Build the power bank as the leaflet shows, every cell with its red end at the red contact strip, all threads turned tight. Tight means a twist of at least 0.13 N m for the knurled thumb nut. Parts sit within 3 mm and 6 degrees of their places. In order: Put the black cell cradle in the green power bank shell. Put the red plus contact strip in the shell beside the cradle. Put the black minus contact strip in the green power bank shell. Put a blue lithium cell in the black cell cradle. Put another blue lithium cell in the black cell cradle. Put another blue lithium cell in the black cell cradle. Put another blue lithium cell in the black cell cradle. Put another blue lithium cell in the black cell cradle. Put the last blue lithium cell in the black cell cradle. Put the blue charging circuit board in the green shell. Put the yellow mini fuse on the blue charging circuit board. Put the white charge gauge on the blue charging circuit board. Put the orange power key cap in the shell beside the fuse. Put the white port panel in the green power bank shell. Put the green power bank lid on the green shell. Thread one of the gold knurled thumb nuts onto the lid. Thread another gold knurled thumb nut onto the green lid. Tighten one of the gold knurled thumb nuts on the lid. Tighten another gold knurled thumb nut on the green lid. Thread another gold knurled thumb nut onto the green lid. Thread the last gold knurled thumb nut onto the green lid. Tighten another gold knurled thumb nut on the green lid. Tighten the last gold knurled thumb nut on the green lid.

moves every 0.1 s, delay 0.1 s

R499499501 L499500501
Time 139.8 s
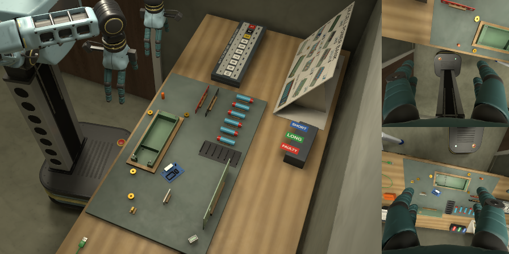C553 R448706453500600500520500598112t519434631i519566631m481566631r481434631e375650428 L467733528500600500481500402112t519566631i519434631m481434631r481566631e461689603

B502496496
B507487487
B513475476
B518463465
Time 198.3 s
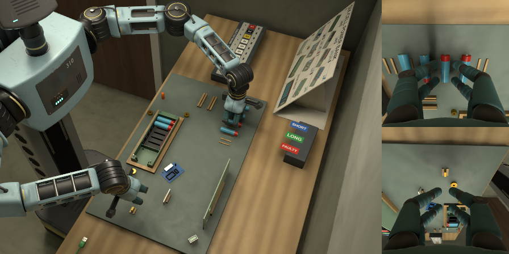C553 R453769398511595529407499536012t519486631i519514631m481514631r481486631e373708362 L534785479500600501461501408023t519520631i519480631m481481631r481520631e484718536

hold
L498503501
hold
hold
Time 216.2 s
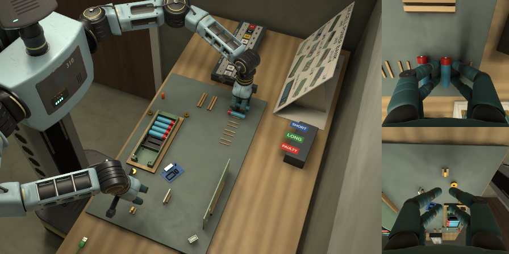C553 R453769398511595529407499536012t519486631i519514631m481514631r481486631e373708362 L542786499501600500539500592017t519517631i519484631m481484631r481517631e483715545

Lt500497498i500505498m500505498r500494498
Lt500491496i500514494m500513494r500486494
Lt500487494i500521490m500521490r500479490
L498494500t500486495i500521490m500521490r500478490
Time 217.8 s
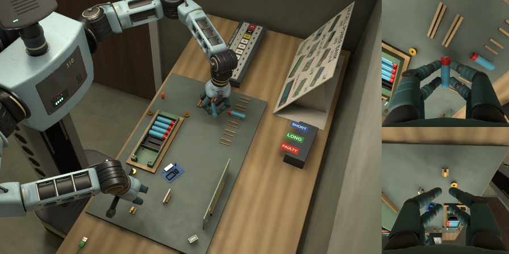C553 R453769398511595529407499536012t519486631i519514631m481514631r481486631e373708362 L510773482488599502598512484012t519514630i519486630m481486630r481514630e481710549

L449500473502558506500e506497473
L449500473503558506500e505496471
L450500474504558505500e505496465
L449500474504557505500e504498462
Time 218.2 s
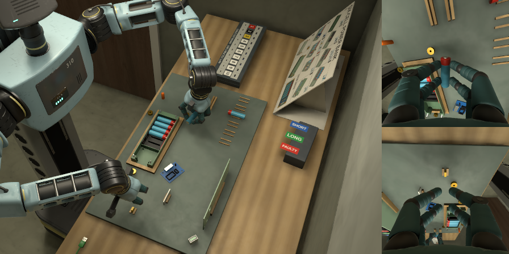C553 R453769398511595529407499536012t519486631i519514631m481514631r481486631e373708362 L494773474487598514568519430012t519514630i519486630m481486630r481514630e483709540

L449500475505557504500e502497460
L449499475505556503500e499495457
L450499475505555502500
L454500478505550501500
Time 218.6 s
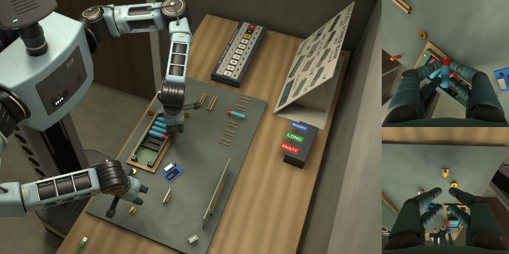C553 R453769398511595529407499536012t519486631i519514631m481514631r481486631e373708362 L476774465499596527506527404012t519514630i519486630m481486630r481514630e483707525

L462501482504542500500
L473507488503530500500
L484516494501518500500
L492519498500509500500
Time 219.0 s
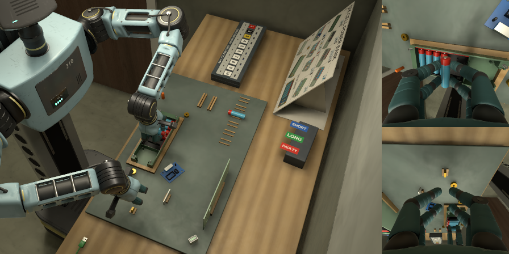C553 R452769398511595529407499536012t519486631i519514631m481514631r481486631e373708362 L465776459511595529466531411012t519514630i519486630m481486630r481514630e481707515

L497513500
hold
hold
hold
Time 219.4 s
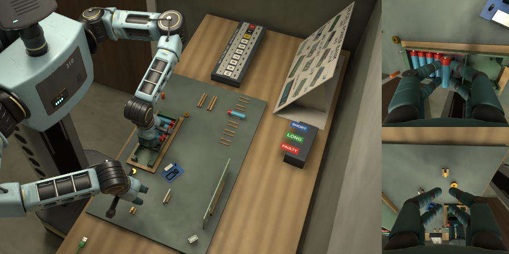C553 R452769398511595529407499536012t519486631i519514631m481514631r481486631e373708362 L465779459512595528463531412012t519514630i519486630m481486630r481514630e481709514

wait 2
L500499502
L501499503
hold
L500500502
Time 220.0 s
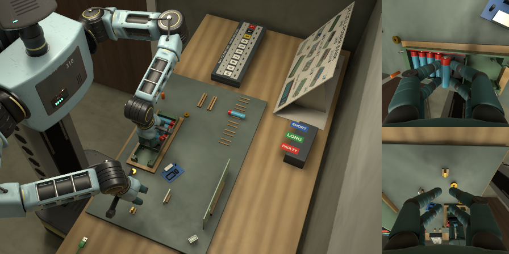C553 R452769398511595529407499536012t519486631i519514631m481514631r481486631e373708362 L465779459512595528463531412012t519514630i519486630m481486630r481514630e481709514

hold
hold
L499504501500499501500
L499507501501498501500
L499509501
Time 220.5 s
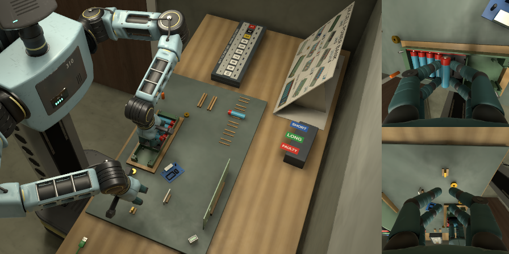C553 R452769398511595529407499536012t519486631i519514631m481514631r481486631e373708362 L465781459511595529464531412012t519514630i519486630m481486630r481514630e481709514

L499508501
Lt500488495r500478489
hold
hold
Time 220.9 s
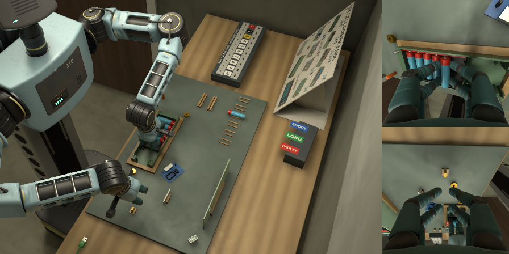C553 R452769398511595529407499536012t519486631i519514631m481514631r481486631e373708362 L465783459511595530465531412012t519514630i519486630m481486630r481514630e481711513

Lt500491496i500517492m500517492r500483492
Lt500497499i500506498m500506498r500494498
Lt500501500i500499500m500499500r500501500
Lt500503500i500497500m500497500r500503500
Li500497500m500497500
hold
L500498501t500501500i500498500m500498500r500502500
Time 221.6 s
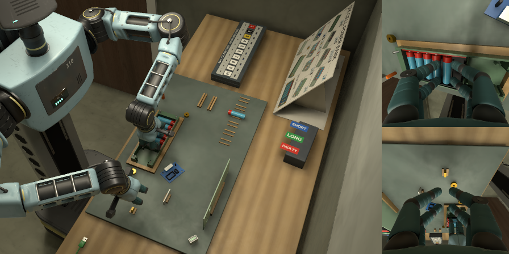C553 R452769398511595529407499536012t519486631i519514631m481514631r481486631e373708362 L465783459510595530465531412018t519518630i519483631m481483631r481517631e481711513

L500489501t500501500i500498500m500498500r500502500
L501478502500499500500t500502500i500498500
L505474504499493501500t500501500
L511477506498486501500t500501500m500499500r500501500
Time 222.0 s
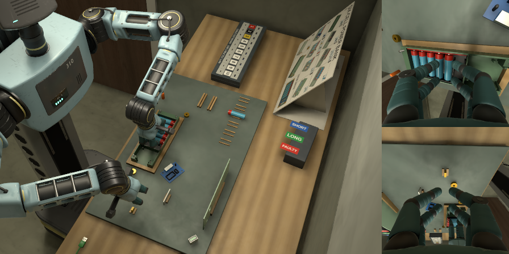C553 R452769398511595529407499536012t519486631i519514631m481514631r481486631e373708362 L465777460509595529467531411022t519519630i519481631m481481631r481519631e481708515

L522486510497474501500t500501500
L532494514497463500500t500501500
L540498518496453500500t500500501
L545500520495447499500e503501534
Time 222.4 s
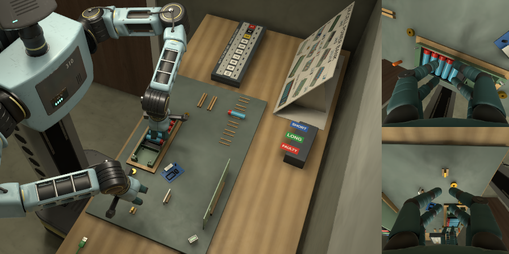C553 R453769398511595529407499536012t519486631i519514631m481514631r481486631e373708362 L477774464495597525513526404023t519520631i519481631m481480631r481520631e483708524

L546499521495444498500e501500536
L547499521495444496500
L546499521496444495500
L546500522497444495500
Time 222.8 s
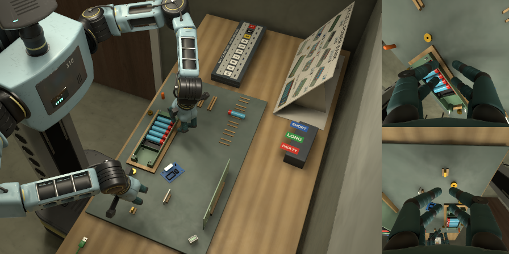C553 R452769398511595529407499536012t519486631i519514631m481514631r481486631e373708362 L492773470485598513567520429023t519520631i519481631m481480631r481520631e483708537

L545500522498443495500
L545500521498443494500
L544502521499444493500
L544504520500444493500
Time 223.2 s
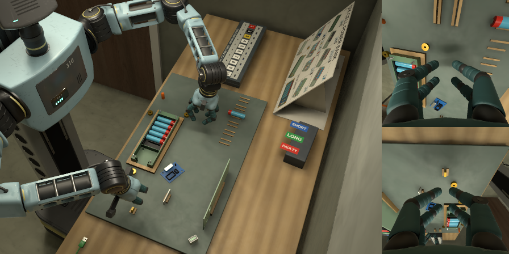C553 R453769398511595529407499536012t519486631i519514631m481514631r481486631e373708362 L509774478487599501599513490023t519520631i519481631m481480631r481520631e482710546

L544506520502444494500
L545508520502444494500e500500500
L544509519503444494500
L542509518504446495500
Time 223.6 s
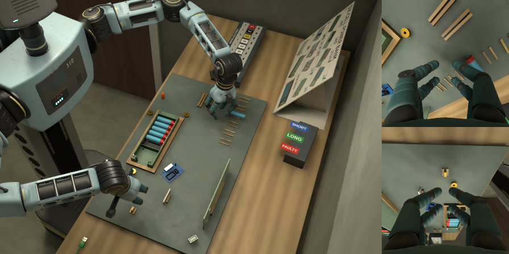C553 R453769398511595529407499536012t519486631i519514631m481514631r481486631e373708362 L526777485495600496582507557023t519520631i519481631m481480631r481520631e482710547

L536509516504453496500
L530509512504462497500
L520507508503475497500
L510505504502485498500
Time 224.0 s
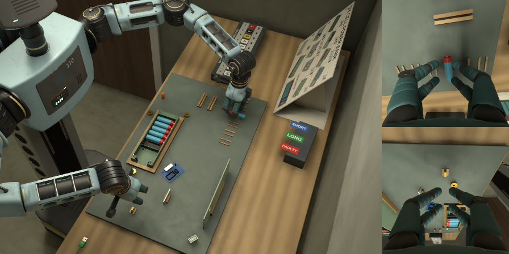C553 R453769398511595529407499536012t519486631i519514631m481514631r481486631e373708362 L537780489499600499544501590023t519520631i519481631m481480631r481520631e483712542

L503502502
hold
hold
hold
hold
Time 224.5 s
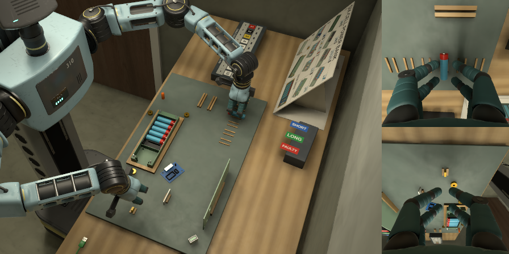C553 R453769398511595529407499536012t519486631i519514631m481514631r481486631e373708362 L539781490500600500539500592023t519520631i519481631m481480631r481520631e483712542

hold
L498499499
hold
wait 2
L498506500
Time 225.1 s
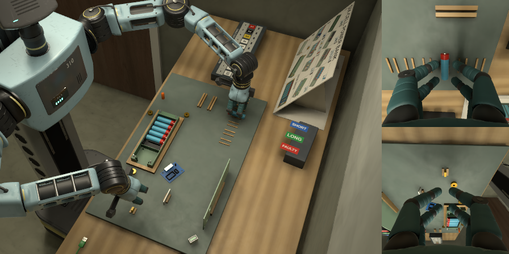C553 R453769398511595529407499536012t519486631i519514631m481514631r481486631e373708362 L538781490500600500539500592023t519520631i519481631m481480631r481520631e483712542

L497512499
L497515499
L498513499
L499508500
